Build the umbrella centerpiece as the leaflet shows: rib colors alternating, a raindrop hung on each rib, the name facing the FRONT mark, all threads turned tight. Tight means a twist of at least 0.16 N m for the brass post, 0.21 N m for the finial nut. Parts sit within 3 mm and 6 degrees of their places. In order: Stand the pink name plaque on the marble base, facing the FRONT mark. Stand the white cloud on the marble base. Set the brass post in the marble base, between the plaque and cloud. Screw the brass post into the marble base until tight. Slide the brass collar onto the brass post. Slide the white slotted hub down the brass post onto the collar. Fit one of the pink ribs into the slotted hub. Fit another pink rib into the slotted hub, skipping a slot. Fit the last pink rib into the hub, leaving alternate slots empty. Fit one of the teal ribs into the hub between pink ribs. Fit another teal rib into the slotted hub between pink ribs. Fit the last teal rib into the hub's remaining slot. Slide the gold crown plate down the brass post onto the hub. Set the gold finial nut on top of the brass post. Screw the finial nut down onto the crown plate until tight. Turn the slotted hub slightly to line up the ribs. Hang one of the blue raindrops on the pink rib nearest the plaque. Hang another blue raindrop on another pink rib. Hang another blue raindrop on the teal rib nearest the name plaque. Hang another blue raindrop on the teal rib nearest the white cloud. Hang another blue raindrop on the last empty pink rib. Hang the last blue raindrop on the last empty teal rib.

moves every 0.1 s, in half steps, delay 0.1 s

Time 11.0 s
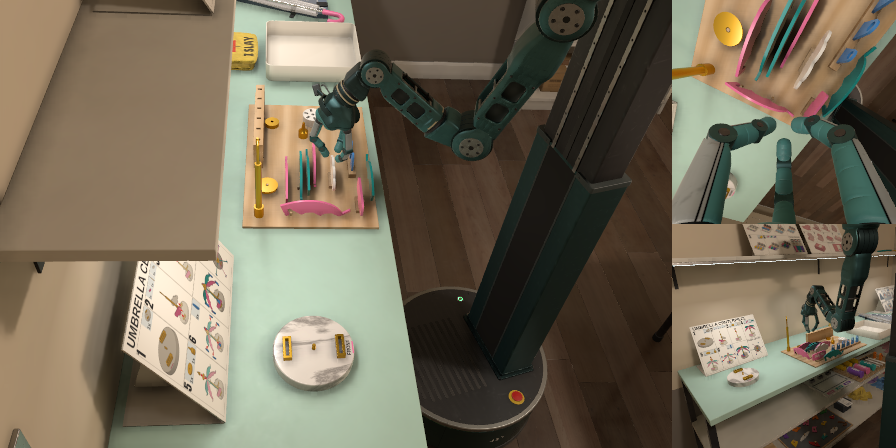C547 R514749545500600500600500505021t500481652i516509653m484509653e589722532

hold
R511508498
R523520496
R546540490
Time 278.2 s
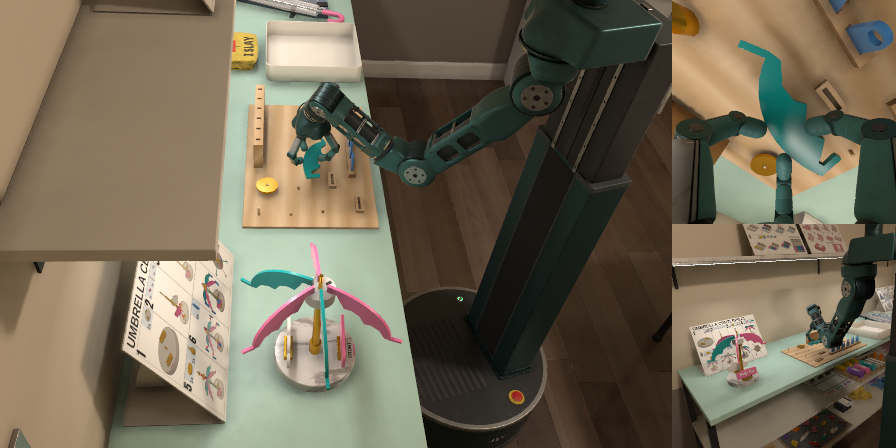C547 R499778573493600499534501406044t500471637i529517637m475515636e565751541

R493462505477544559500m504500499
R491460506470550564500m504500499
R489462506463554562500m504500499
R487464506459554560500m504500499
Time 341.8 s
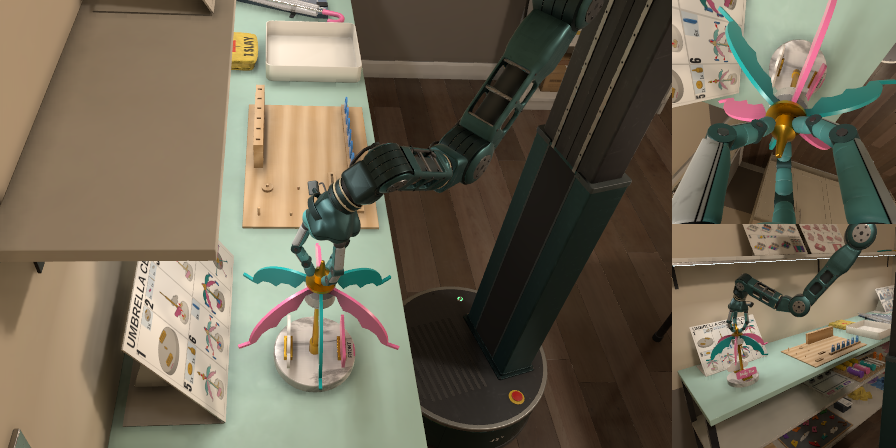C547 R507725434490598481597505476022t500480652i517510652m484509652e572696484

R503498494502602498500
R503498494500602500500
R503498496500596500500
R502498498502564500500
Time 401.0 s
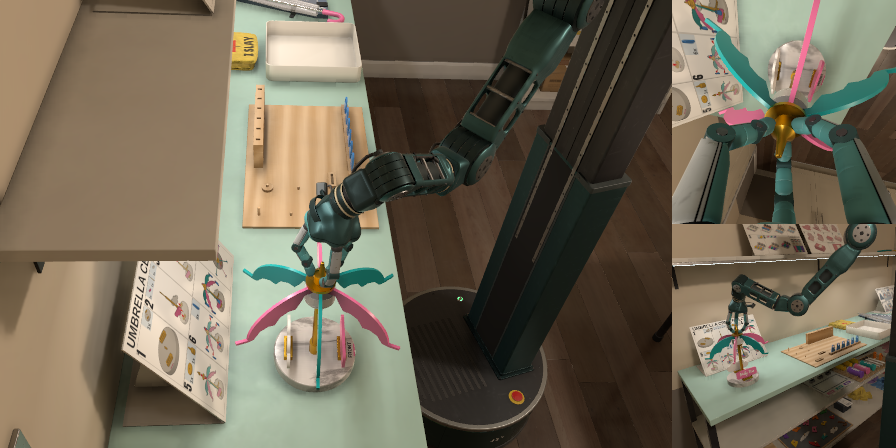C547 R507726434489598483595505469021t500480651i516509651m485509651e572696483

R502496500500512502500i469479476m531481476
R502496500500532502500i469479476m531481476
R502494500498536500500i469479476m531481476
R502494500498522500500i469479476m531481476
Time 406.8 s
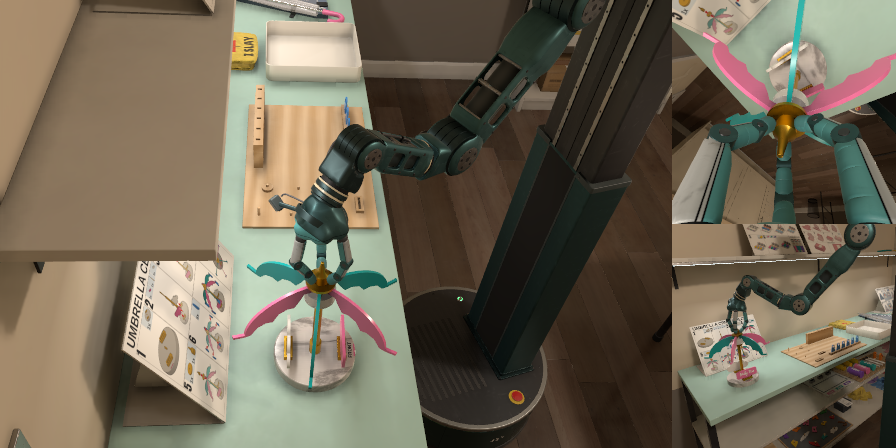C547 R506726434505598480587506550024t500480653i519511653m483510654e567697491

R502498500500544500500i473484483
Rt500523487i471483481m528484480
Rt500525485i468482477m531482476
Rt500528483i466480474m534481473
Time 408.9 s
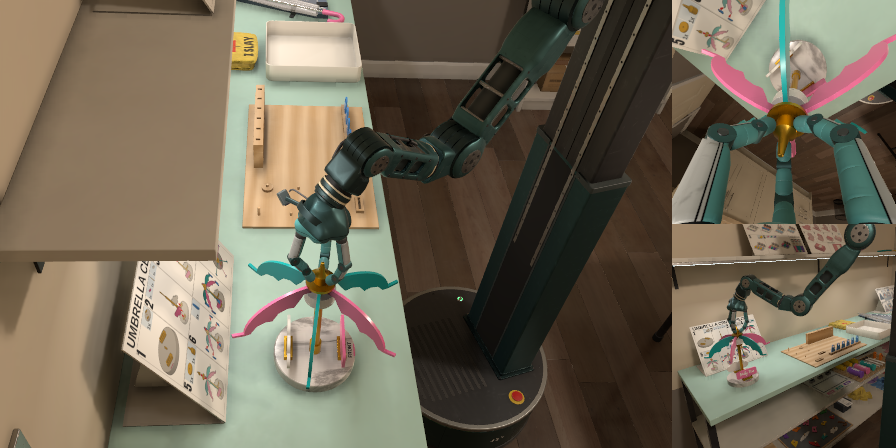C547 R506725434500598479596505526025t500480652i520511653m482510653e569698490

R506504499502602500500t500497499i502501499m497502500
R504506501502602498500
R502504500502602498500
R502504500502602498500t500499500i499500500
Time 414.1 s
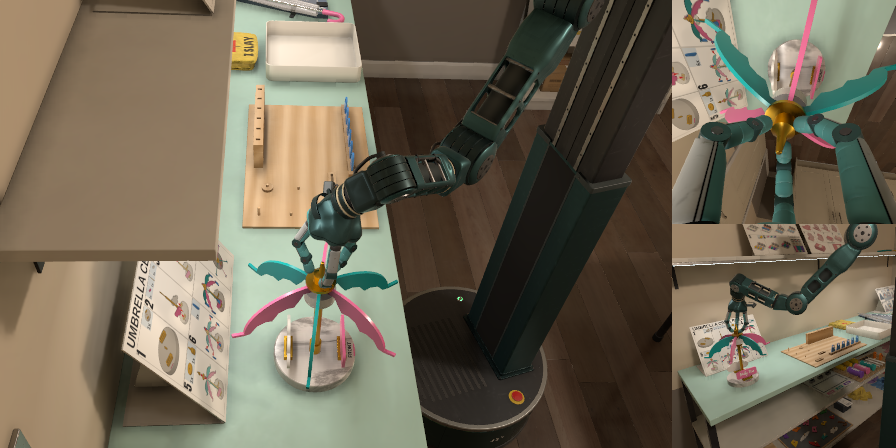C547 R507725434489598483594505467029t500476652i519511651m481511652e572694481

R495502503500402502500
R495500503500400500500
R496500501498406500500
R496500499498440500500
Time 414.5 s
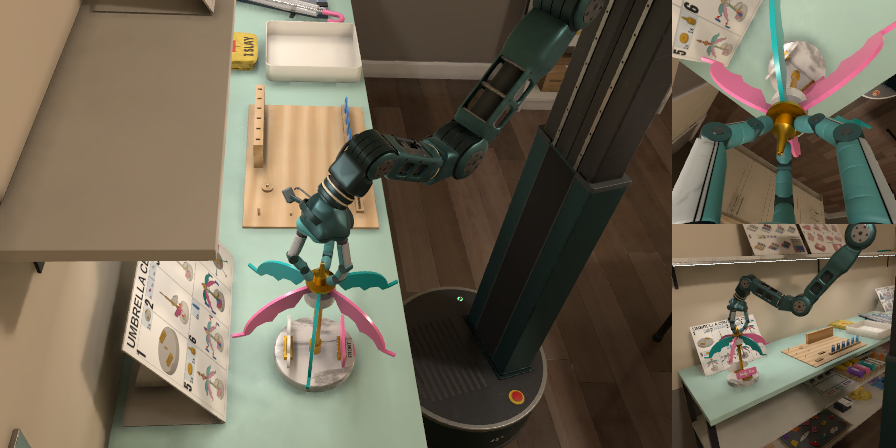C547 R506726434502598480594505535029t500477652i520511652m481511652e569697489

R498500500498476500500
hold
hold
hold
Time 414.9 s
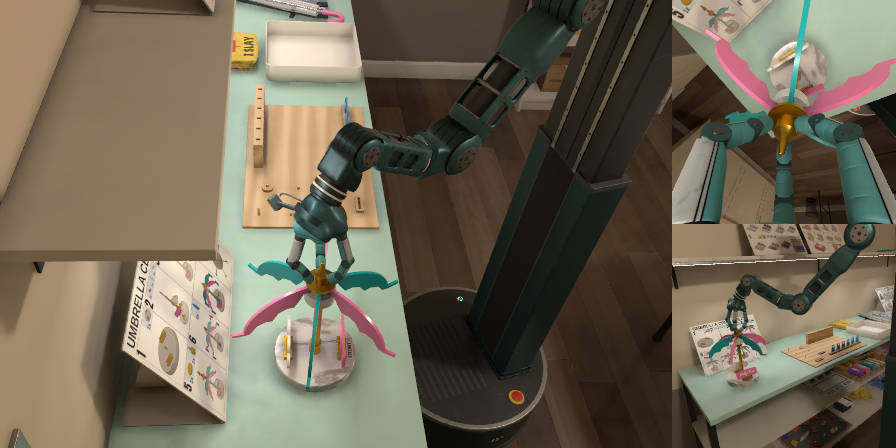C547 R506726434506598480585506552029t500477652i520511651m481511652e566697491

hold
R500502502
R500504502
hold
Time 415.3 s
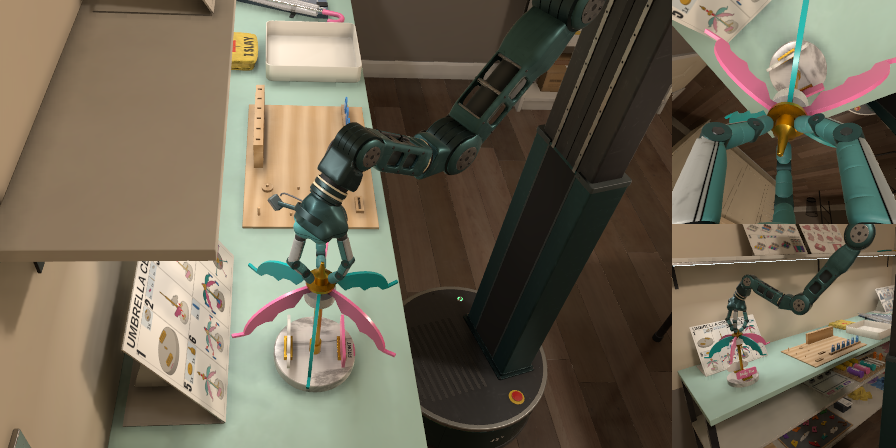C547 R506726434506598480586505551029t500477652i519511651m481511652e566697491

hold
hold
Rt500503501i498499501m504498500
hold
Rt500504501i498499501
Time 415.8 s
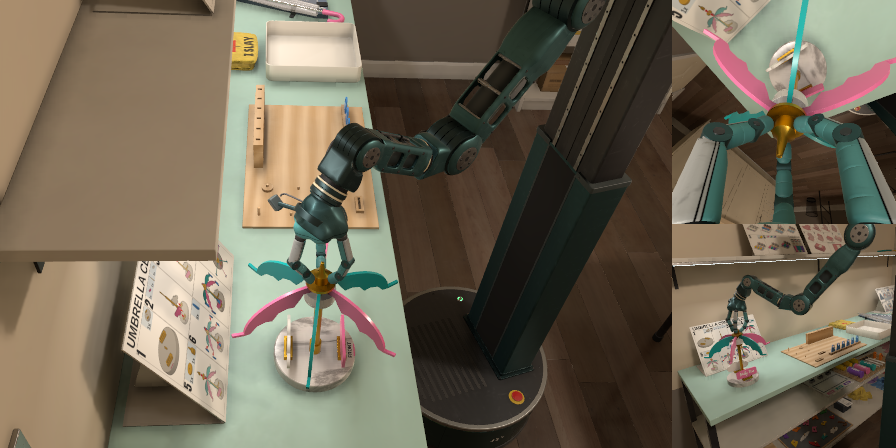C547 R506726434506598480586505551027t500478652i519511652m481511653e566697492

R500500500500502500500t500505500i501500500m499500500
Rt500506497i492496496m509495496
R500502500500506500500t500517491i479488487m523487486
R502500500500530500500t500524485i469482478m533481476
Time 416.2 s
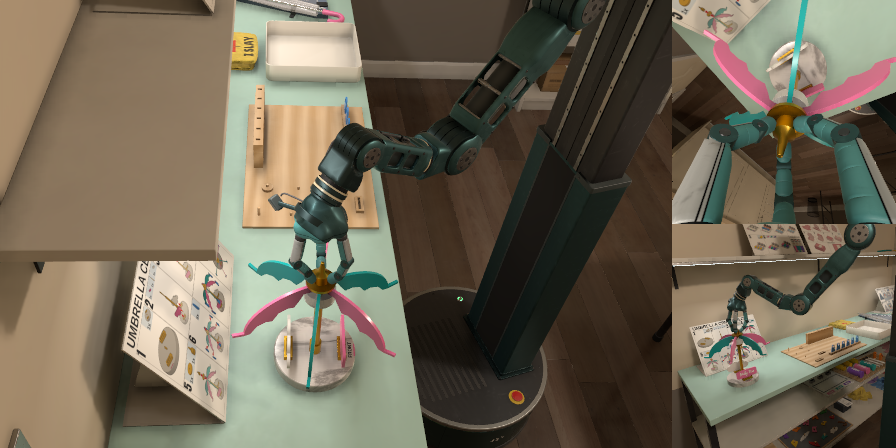C547 R506726434506598480586505550024t500481653i518510652m482510653e566697492

R502498500500552500500t500519490i475486485m526485483
R502498500500544500500t500520489i474485484m527484482
Rt500523487i472484481m530483478
Rt500526485i469482478m533481475
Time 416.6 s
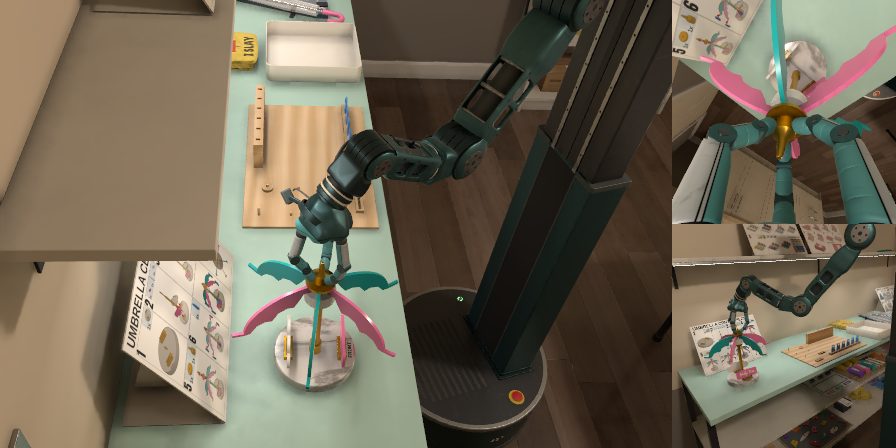C547 R506726434501598479596505527021t500481652i516510651m484510652e569698490

Rt500527483i468482476m534481473
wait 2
R500496500
R502494500
hold
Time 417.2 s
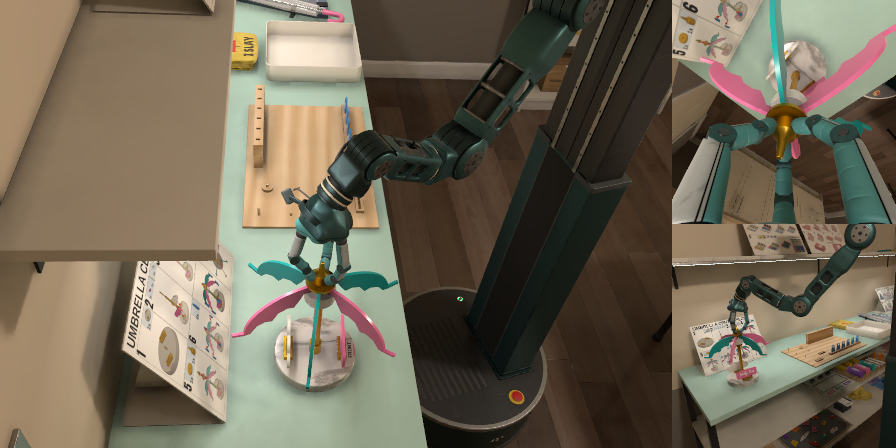C547 R506726434501598479596505527020t500482652i516509651m484509652e569698490

hold
R502494500500524500500
R502494500500542502500
R502494500498534502500
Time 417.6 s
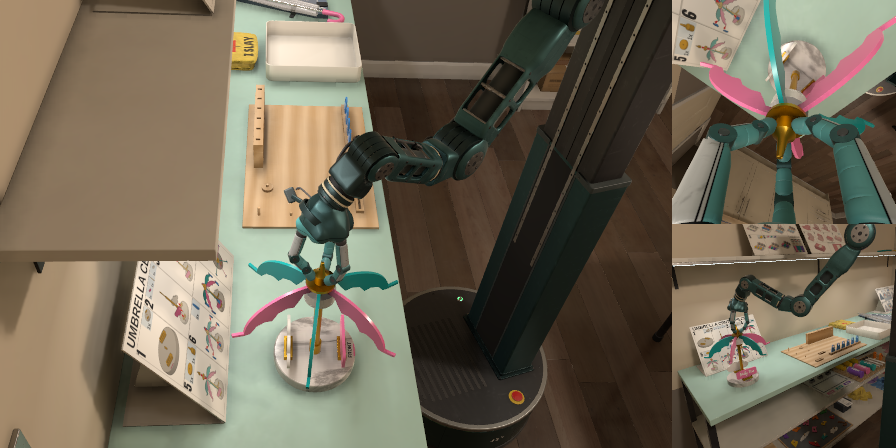C547 R506726434499598480598505518020t500482652i516509651m484509652e570698489

R502494500498516500500
hold
hold
Rt500521488i475486484m527485481
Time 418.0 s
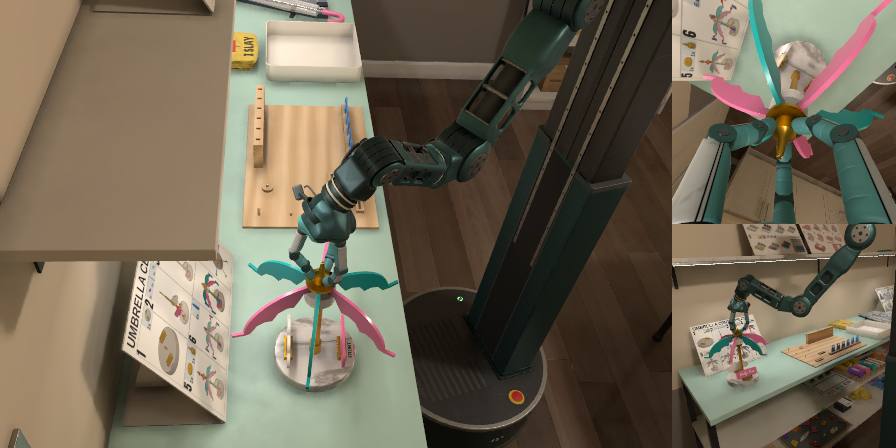C547 R506726434497598480600505508021t500482652i516509651m484509652e571698488

Rt500507497i491495496m510494495
Rt500499500i500500501m499500500
Rt500499500i501500500
Rt500498500i501500500m499501500
Rt500498500i501500499m499501500
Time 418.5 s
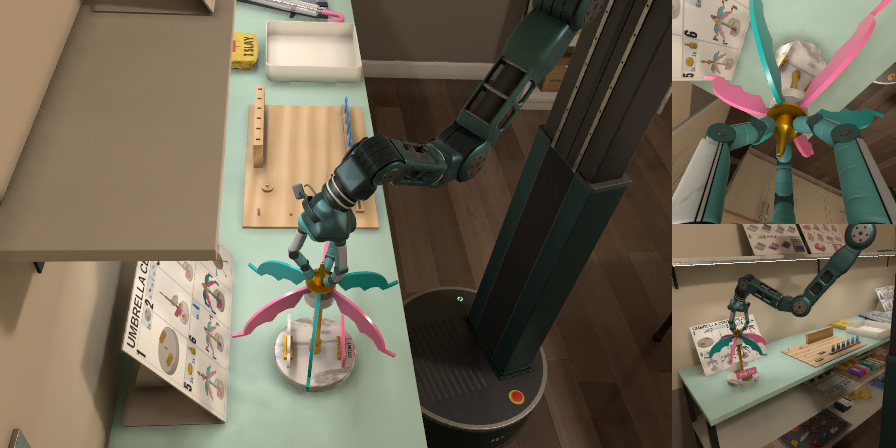C547 R506726434496598479600505507025t500480652i519511652m482511653e571698488

Rt500497500i502501499m497502500
Ri502501499
hold
Rt500499500m498501500
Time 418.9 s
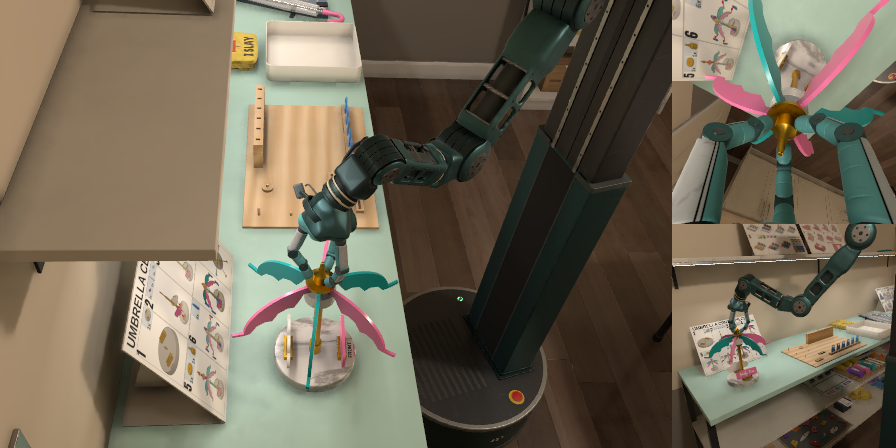C547 R507726434496598479600505507031t500476652i521512651m479512653e571698488

Rt500498500i501501501
hold
Ri501501501
Rt500499500
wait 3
Ri501500501
R500502500
hold
hold
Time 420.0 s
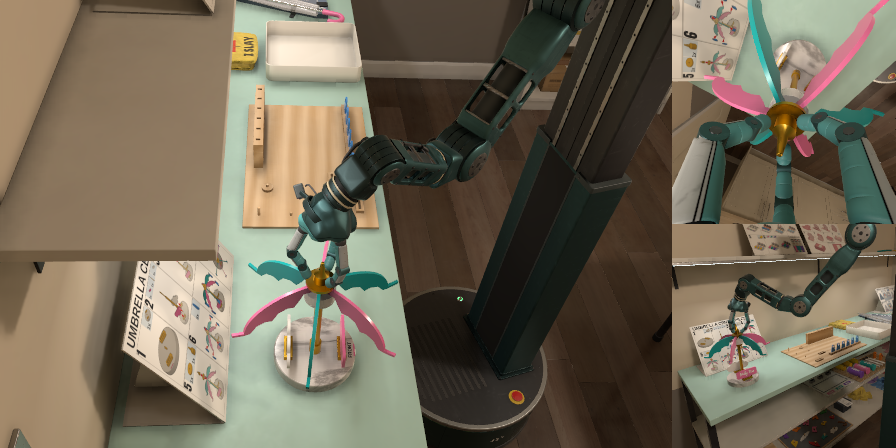C547 R507726434496598479600505507035t500474652i523513653m478513653e571698488

hold
R500500500502502500500t500494500i505503500m495503500
R500500500506504499500t500489500i509505500m490506500
R500498498509508497500t500485500i513507500m487508500
R498498498513510496500
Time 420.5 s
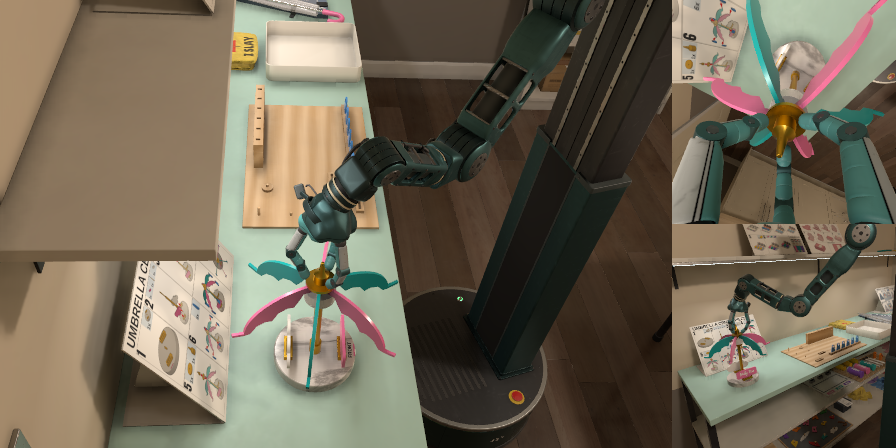C547 R507726434496598481600505506044t500469652i526515653m474515653e571697487

R498498498515512497500
R499498496517514495500
R500498498517514495500
R500498498515512497500
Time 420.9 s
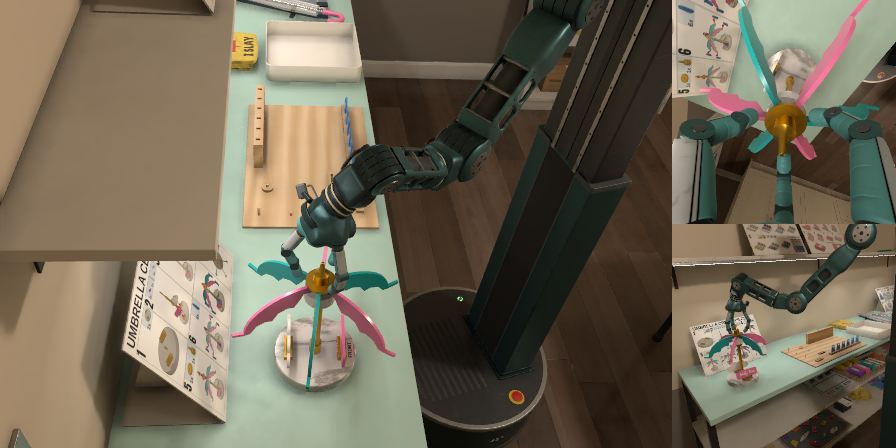C547 R506726434498600491600502498066t500458652i536521653m464521653e569693483

R500500498511508498500
R500500500506506499500
hold
hold
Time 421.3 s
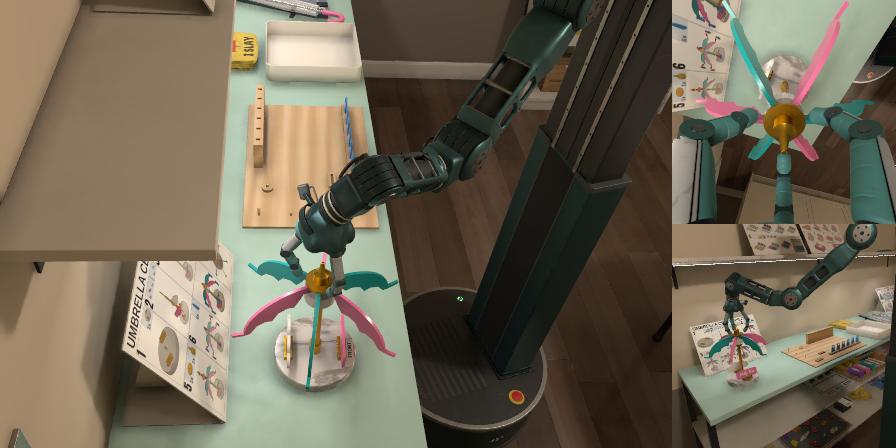C547 R506726434500600499600500491067t500458652i536521653m464521653e567688479

hold
R500514500502500498500
R498528498
R498534498
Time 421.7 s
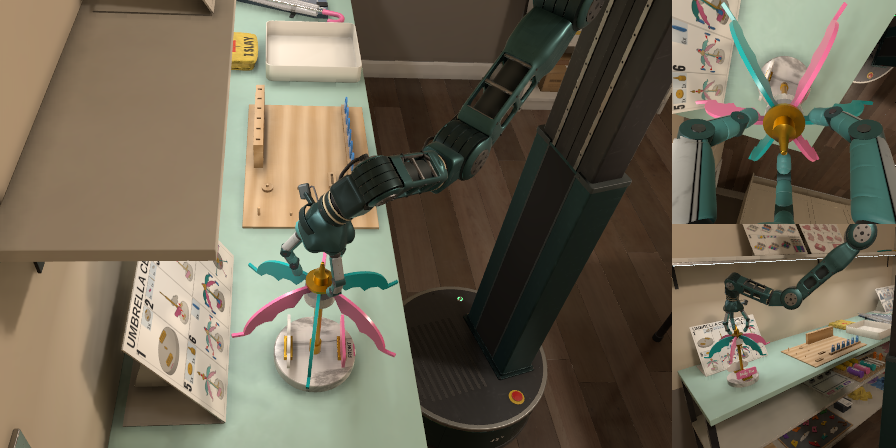C547 R506727434500600500600500491067t500458652i536521653m464521653e567688479

R500532500
R502534502
R500536500
R500530500
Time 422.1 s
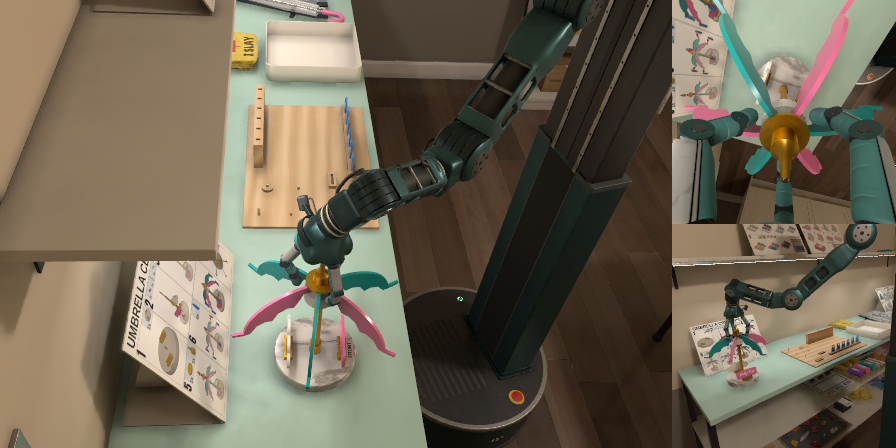C547 R506734434500600500600500491067t500458652i536521653m464521653e568689479

R500522500
R500512500
hold
hold
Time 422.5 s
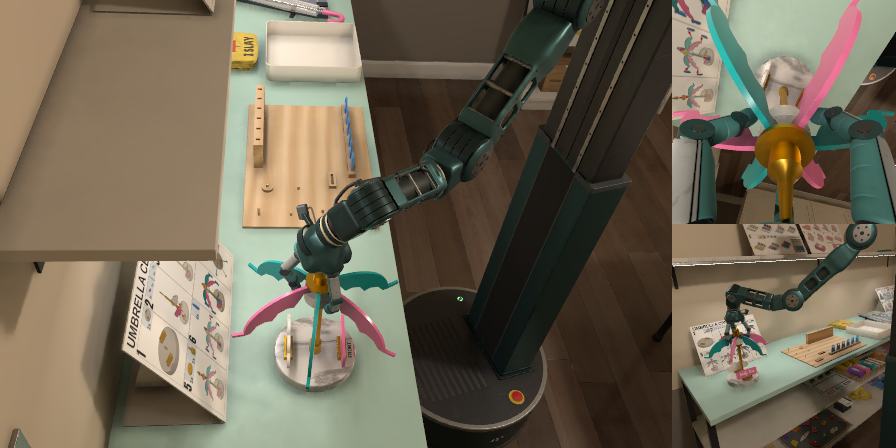C547 R506739434500600500600500491067t500458652i536521653m464521653e569690480

Rt500502500i497498500m503498500
Rt500505500i495497500m505497500
hold
Rt500505500i495497500m505497500
R500500500500498500500t500505500i495497500m501499500
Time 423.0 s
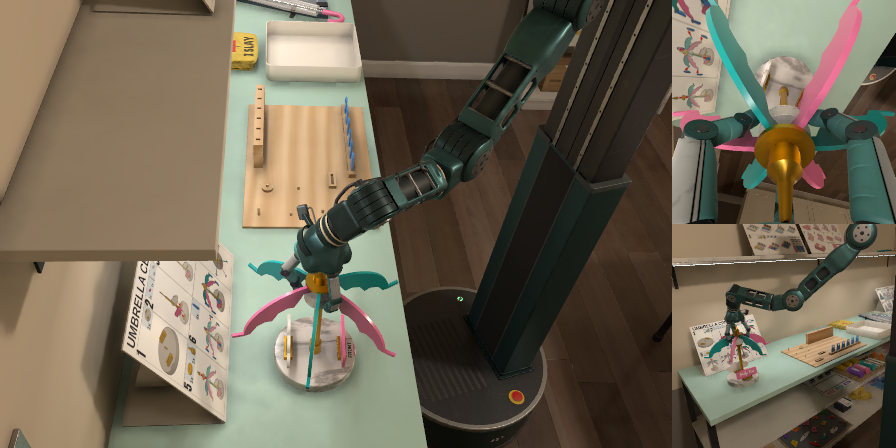C547 R506739434500600500600500490058t500462652i532519653m468519653e569690480

R500500500500496500500t500505500i499500499
R500500500500488500500t500504499i493496498m507496498
R500500500500482500500t500513496i481489493m520489493
R500500500500486500500t500521492i471483486m530483486
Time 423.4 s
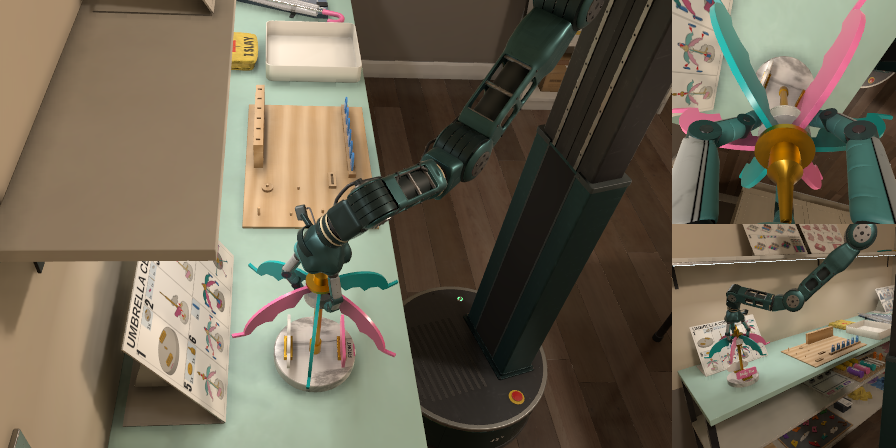C547 R506739434500600500600500496055t500464653i531518653m469518653e569691480

Rt500524490i469482484m531482484
Rt500523491
Ri470483485m530483485
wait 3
R500496500
hold
hold
R500496500500490500500
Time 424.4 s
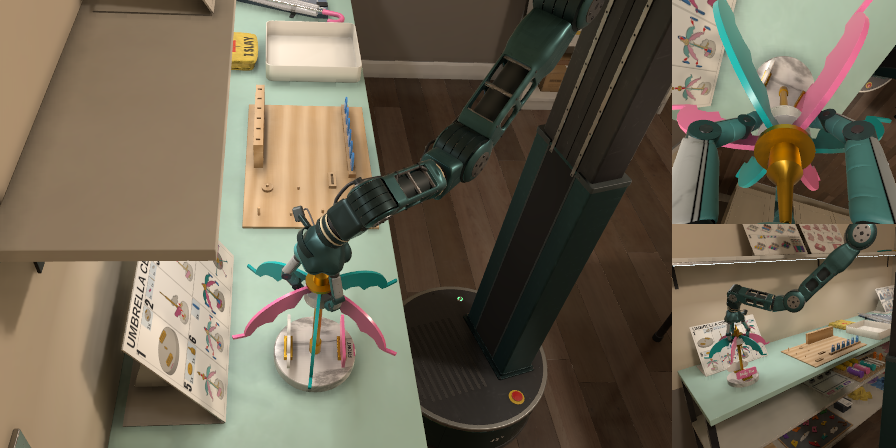C547 R506739434501600501600499500052t500466652i530517652m470517652e569691481

R500496500500484500500
R498496500500486502500
hold
hold
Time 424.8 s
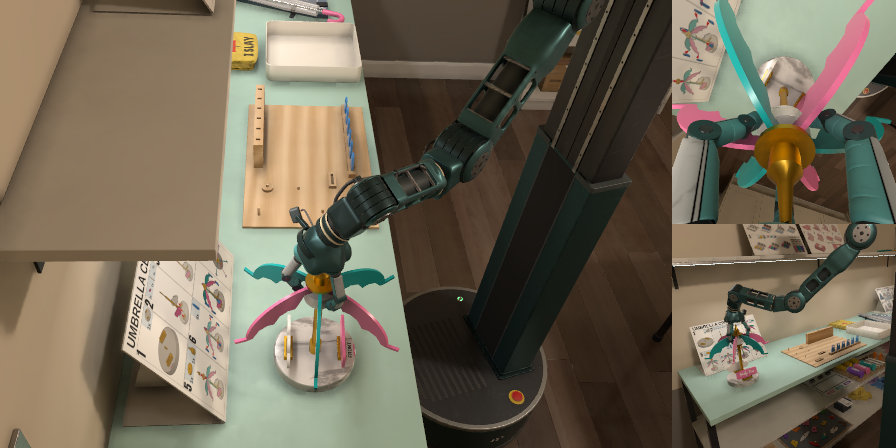C547 R506739434500600501600500507052t500466652i530517652m470517652e569692482

R500496500500494500500
R500496500500490500500
hold
hold
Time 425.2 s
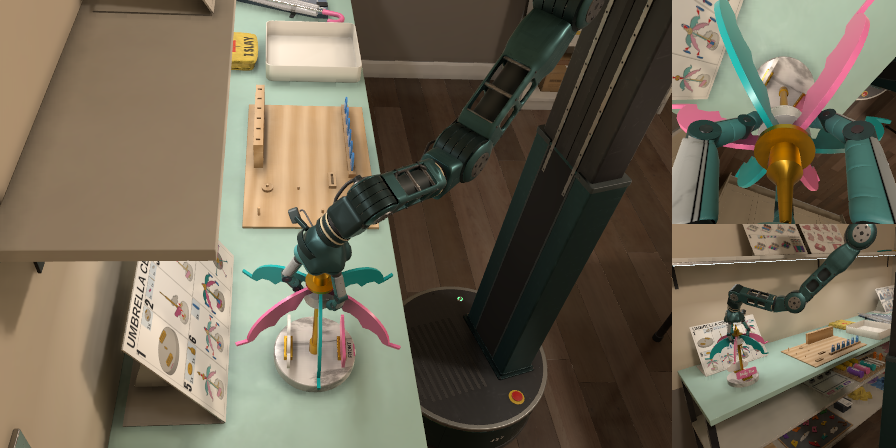C547 R506739434500600501599500510052t500466652i530517652m470517652e569693482

R500496500500494500500
hold
hold
hold
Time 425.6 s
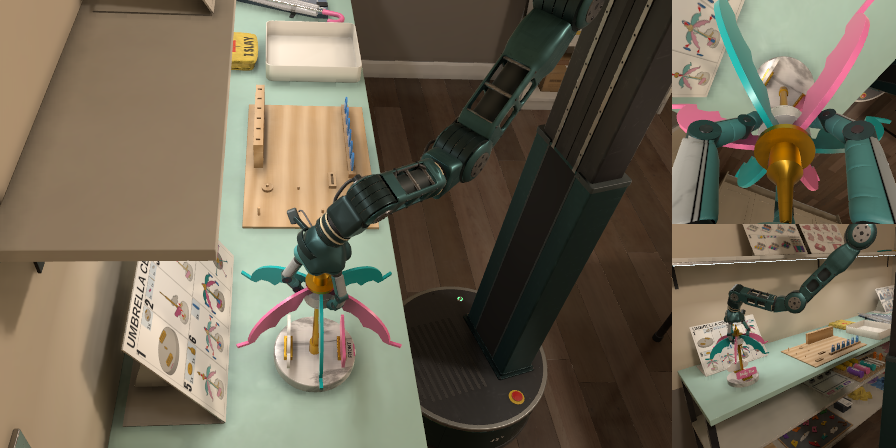C547 R506739434500600501599500512052t500466652i530517652m470517652e569693482

hold
R500496500500500500500
R500496500500504500500
R500496500500508500500
R500496500500508500500
hold
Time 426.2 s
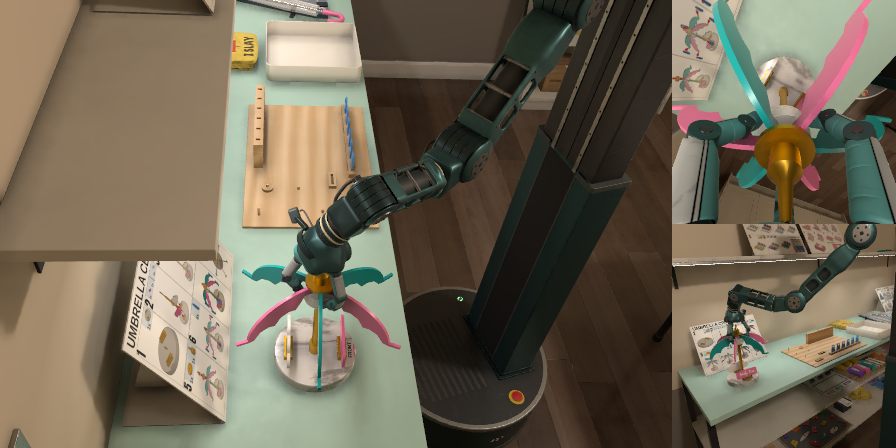C547 R506739434501600501600499508052t500466652i530517652m470517652e569692482

hold
Rt500517494i476487490m523487490
Rt500506499i492496498m508495498
Rt500499500i501500500m499500500
Rt500499500
Rt500498500i501501500m499501500
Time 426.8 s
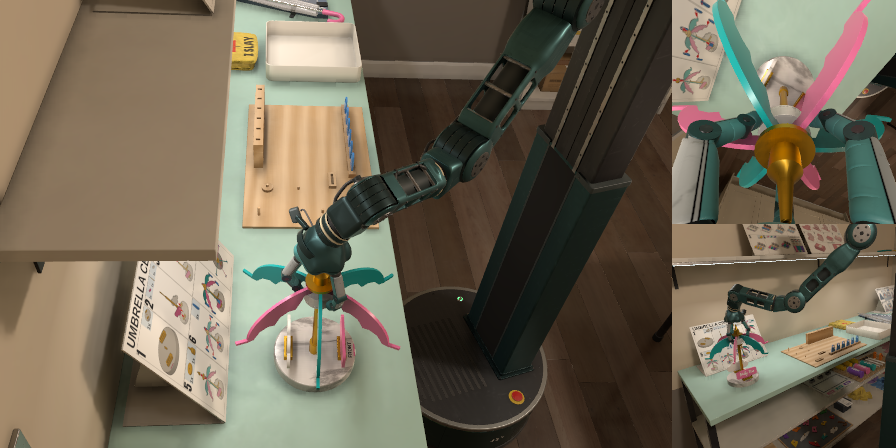C547 R506738434501600501600499507054t500465652i531518653m469518653e569692482

Rt500498500i501501500m499501500
Rt500495500i504502500m496502500
Rt500496500
hold
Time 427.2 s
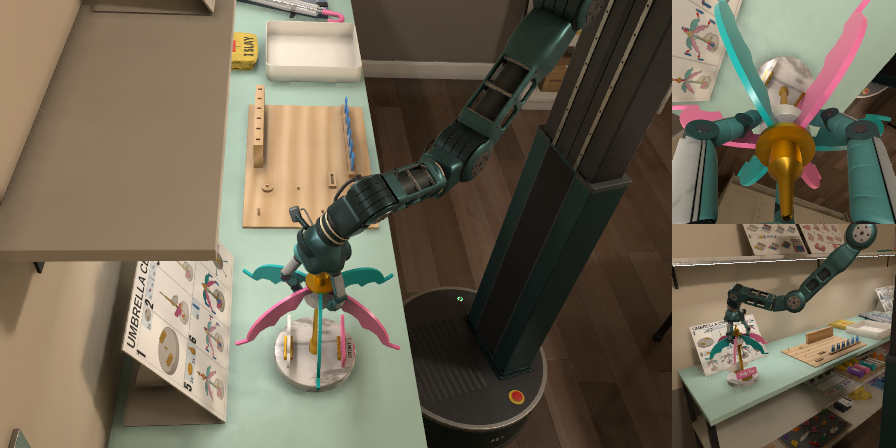C547 R506738434500600501600500507060t500462652i533519653m467519653e569692481

hold
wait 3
R500502500
hold
R500502500
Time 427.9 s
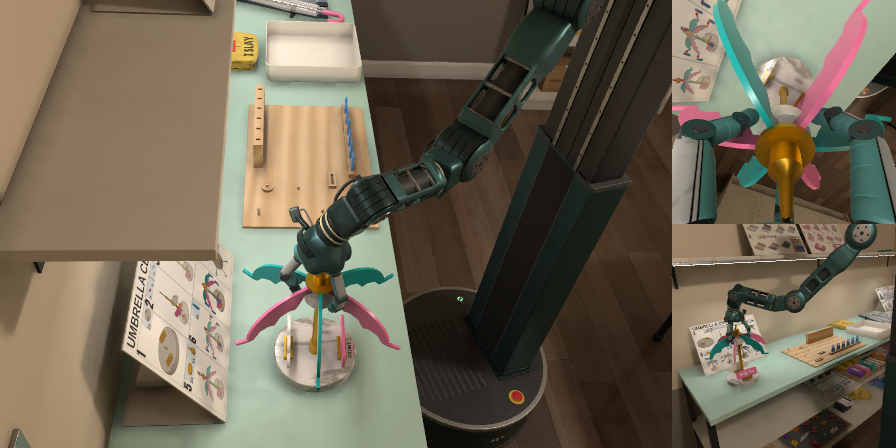C547 R506738434501600501600499507066t500459652i536521653m464521653e569692481

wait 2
R502500502498508502500
R502500502498512502500
R500500502500510502500
R500500500500504500500
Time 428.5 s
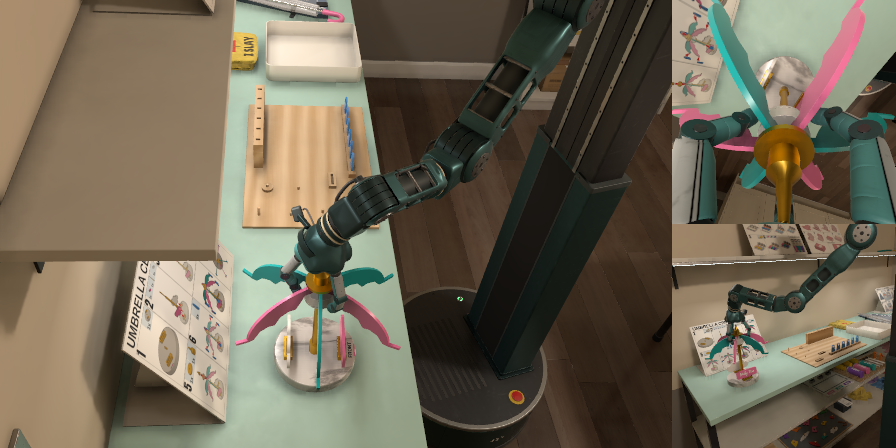C547 R506739434500600500600500503066t500459652i536521653m464521653e569693482

R500500500
hold
Rt500503500i497498500m503498500
Rt500505500i495497500m505497500
hold
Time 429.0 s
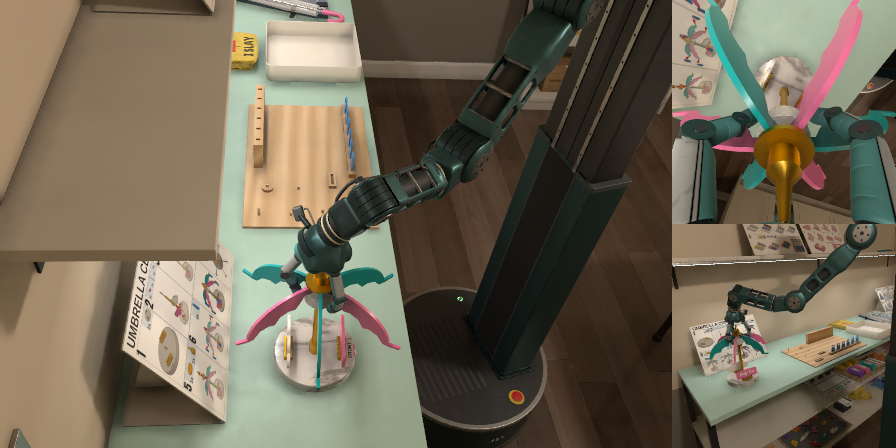C547 R506739434500600500600500501065t500460652i536521653m464520653e569692481

R500500500500498500500t500505500i495497500m505497500
Rt500502500i495497500m501500500
Rt500504499i494497498m506497498
R500500500500496500500t500513496i483490493m517490493
